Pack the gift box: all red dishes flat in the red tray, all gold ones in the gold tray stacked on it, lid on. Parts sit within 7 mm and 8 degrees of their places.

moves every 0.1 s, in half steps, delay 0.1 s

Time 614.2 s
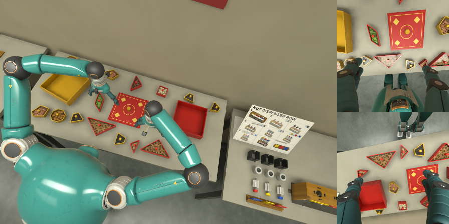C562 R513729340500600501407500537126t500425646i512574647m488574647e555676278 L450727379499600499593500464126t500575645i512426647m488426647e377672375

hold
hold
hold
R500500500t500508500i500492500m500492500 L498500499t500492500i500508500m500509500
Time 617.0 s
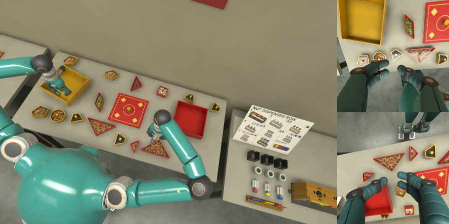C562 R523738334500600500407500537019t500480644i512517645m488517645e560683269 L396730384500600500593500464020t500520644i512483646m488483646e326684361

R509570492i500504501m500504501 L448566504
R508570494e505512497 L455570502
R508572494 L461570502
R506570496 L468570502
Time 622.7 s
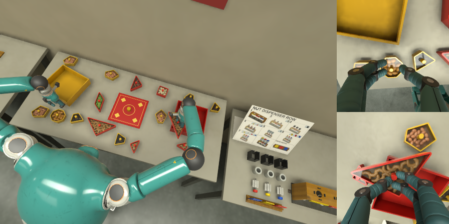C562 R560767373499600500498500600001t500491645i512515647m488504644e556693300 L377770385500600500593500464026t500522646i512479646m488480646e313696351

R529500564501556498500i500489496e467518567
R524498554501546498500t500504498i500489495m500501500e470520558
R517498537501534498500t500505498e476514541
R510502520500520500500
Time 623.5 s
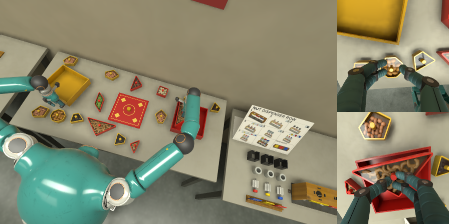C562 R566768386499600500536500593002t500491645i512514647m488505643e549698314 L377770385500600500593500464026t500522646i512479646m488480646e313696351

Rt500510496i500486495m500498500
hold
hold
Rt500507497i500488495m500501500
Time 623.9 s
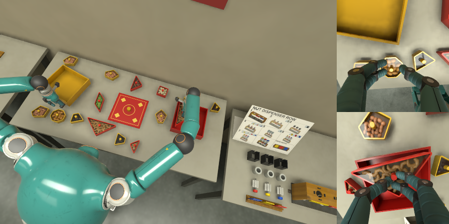C562 R566768386500600500536500593000t500491645i512514647m488503643e549698314 L377770385500600500593500464026t500522646i512479646m488480646e313696351

Rt500506498i500489496m500502501
R500500500t500504498i500490496m500503501
R499502502502504501500t500504498
R497504501503506503500t500504498m500502501
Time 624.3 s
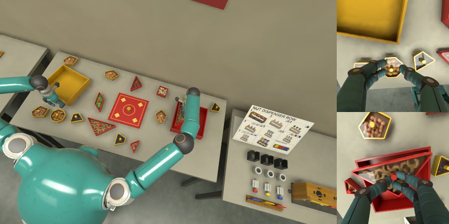C562 R566768386500600501537499593003t500490645i512514647m488506644e549698314 L377770385500600500593500464026t500522646i512479646m488480646e313696351

R497504501505508504500i500490496
R497506501506508502500t500506498i500489496m500499500
R497514501
R499522502
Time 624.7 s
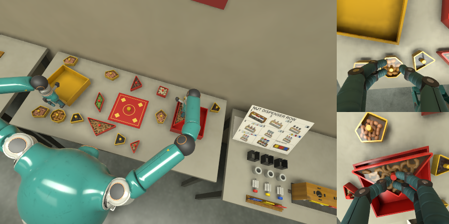C562 R566770386498600504542497591003t500490646i512514647m488506645e550698312 L377770385500600500593500464026t500522646i512479646m488480646e313696351

R497524501i500490496
R496522501i500491496m500501500
R496522501t500505498i500491497
R497524501t500504498m500502501
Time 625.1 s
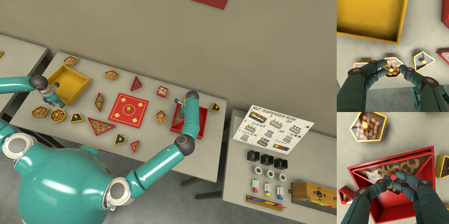C562 R565775387498600504542497591003t500490646i512514647m488506644e550701313 L377770385500600500593500464026t500522646i512479646m488480646e313696351

R497524501i500492497
R498524499i500491496
R496522499
R496520501t500505498
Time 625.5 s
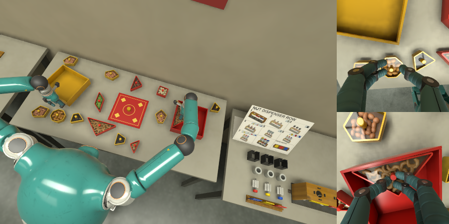C562 R565780387498600504542497591004t500489646i512513647m488507645e550703313 L377770385500600500593500464026t500522646i512479646m488480646e313696351

R497514501t500506498m500499500
R499510502i500491496m500499499
R500506500i500490496
R498504499
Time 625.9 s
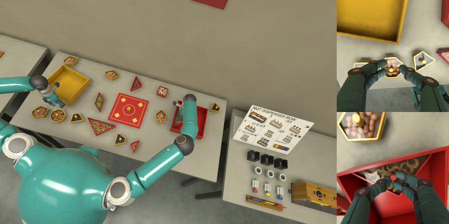C562 R564783387498600504542497591003t500490646i512514647m488506645e551705314 L377770385500600500593500464026t500522646i512479646m488480646e313696351

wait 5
R500504500t500503499i500495498
Rt500499500i500499500
Rt500498500i500501500m500502500
R500500500t500497500i500502500m500503500
R500494500t500496500i500504499m500505500
R497484501t500489500i500508499m500509501e496484501
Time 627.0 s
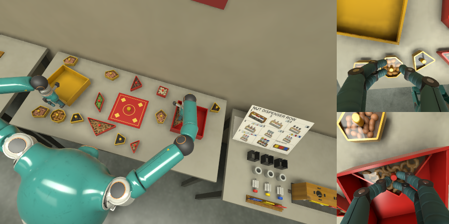C562 R564783387498600504542497591006t500489645i512516647m488507644e551705314 L377770385500600500593500464026t500522646i512479646m488480646e313696351

R493468502t500490500i500507500m500510502
R482456503i500503500m500509502
R463464504i500499500
R441480508
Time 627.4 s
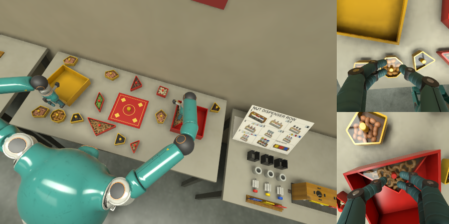C562 R561776387498600504542497591025t500478645i512522646m488518646e550699313 L377770385500600500593500464026t500522646i512479646m488480646e313696351

R416494512498500499500i500499500m500502500 L500500500
R401498513e477478520
R394500515e470478526
R392500515e468480527
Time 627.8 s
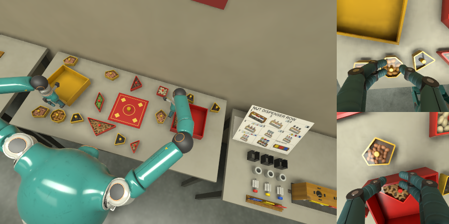C562 R546774389499600503542498591026t500478645i512521646m488520646e547696315 L377770385500600500593500464026t500522646i512479646m488480646e313696351

R392500515
R394500513497500501500
R394498515
R392498515e449490538
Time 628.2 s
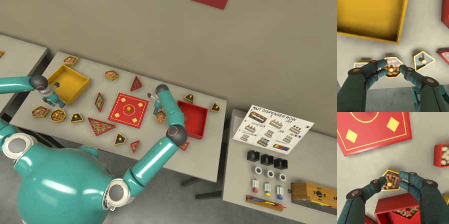C562 R520774393499600502542499591026t500478645i512521646m488521646e537693324 L377770385500600500593500464026t500522646i512479646m488480646e313696351

R392500515e443488540
R393500513500500500500
R393502513
R394496515500500500500
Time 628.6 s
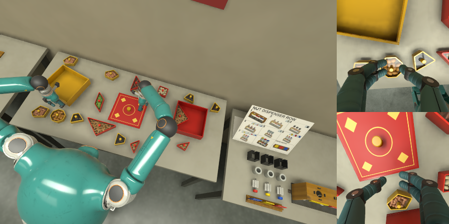C562 R499775396499600502542499591026t500478645i512521646m488521646e528691330 L377770385500600500593500464026t500522646i512479646m488480646e313696351

R394500515498500499500e427504535
R392500515e422504533
R392500515e420508530
R392502515e419516528
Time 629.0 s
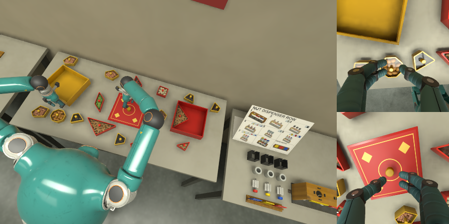C562 R476774399499600501542500591026t500478645i512521646m488521646e513692338 L377770385500600500593500464026t500522646i512479646m488480646e313696351

R394498515e418518524
R394498515500500500500e411522519
R394504513e404528517
R398502515
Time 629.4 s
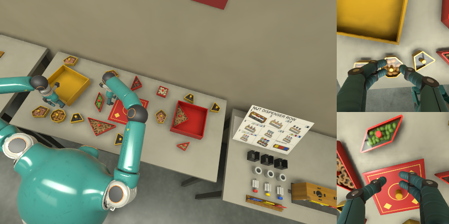C562 R450774403499600500542500591026t500478645i512521646m488521646e489698344 L377770385500600500593500464026t500522646i512479646m488480646e313696351

R416514512
R436526508
R462524506
R482516503
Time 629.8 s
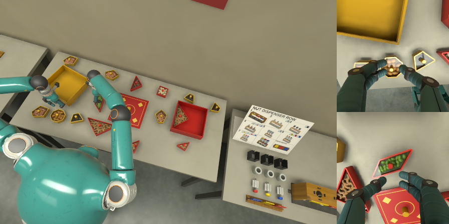C562 R434777405499600500542501591026t500478645i512521646m488521646e476705345 L377770385500600500593500464026t500522646i512479646m488480646e313696351

R494508500
hold
hold
hold
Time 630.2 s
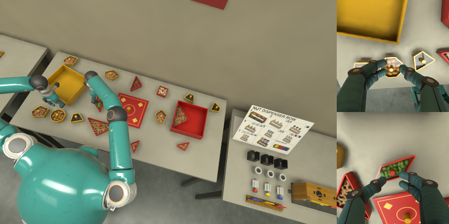C562 R432779405499600500542500591026t500478645i512521646m488521646e474707345 L377770385500600500593500464026t500522646i512479646m488480646e313696351

hold
R499504502501500498500t500505500i500496500m500496500
R497510501
R496518499t500505500i500495500m500496500
R497522497t500505500i500495500m500496500
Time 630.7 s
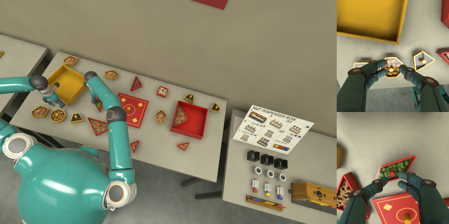C562 R431781405500600500542500591018t500482645i512517646m488517646e473708345 L377770385500600500593500464026t500522646i512479646m488480646e313696351

R499522497t500505500i500495500m500496500
R500516500t500505500i500495500m500496500
Rt500504500i500495500m500496500
R500502500t500499500i500501500m500496500
